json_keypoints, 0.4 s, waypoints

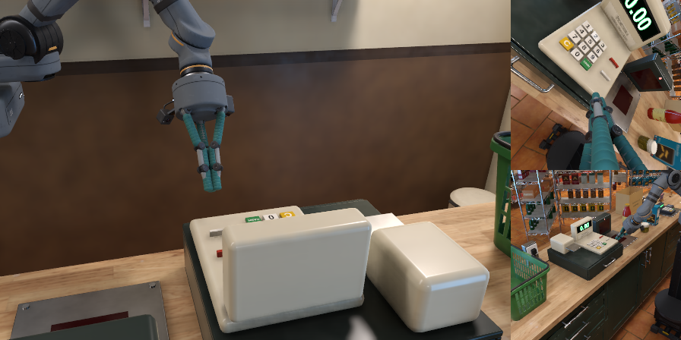R 528 -350 1084, -2 -63 -78, 0 -78 63, 2. Camera 385 -1090 1469, 26 87 -43, 96 -29 1
{"arm": {"points": [530.5, -274.1, 1177.1, 528.4, -341.0, 1076.8, 528.4, -358.0, 1090.6]}}

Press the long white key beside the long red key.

{"arm": {"points": [528.1, -317.9, 1152.5, 526.5, -395.4, 1060.4, 526.4, -409.6, 1074.5]}}
